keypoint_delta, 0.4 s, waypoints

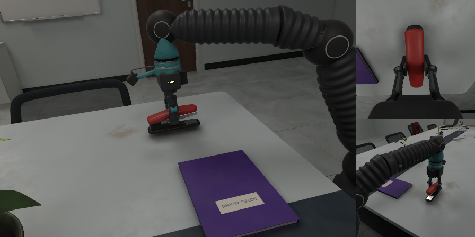R -40 301 621, 0 100 0, -22 0 97, 34. Camera 352, -3 45 89, 100 8 0

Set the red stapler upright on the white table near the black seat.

R500514500492501533507501467
